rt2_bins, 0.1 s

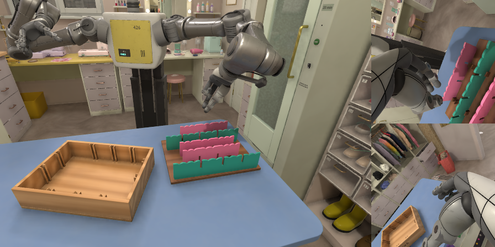R 489 -212 346, 50 75 -42, 76 -62 -20, 104, tips 9 -10 133, 25 112 135, 7 113 135, -11 113 131. L 590 435 170, 10 -45 -89, 99 6 8, 14, tips 16 -36 134, 26 -65 135, 7 -65 135, -10 -43 72. Base. Camera 1222 445 454, -87 -12 -49, -14 99 1

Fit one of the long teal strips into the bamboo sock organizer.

0 128 128 128 128 128 128 0 128 128 128 128 128 128 128 128 128 128 128 128 129 129 120 114 130 142 222 128 128 128 128 128 128 128 128 128 128 128 128 128 128 128
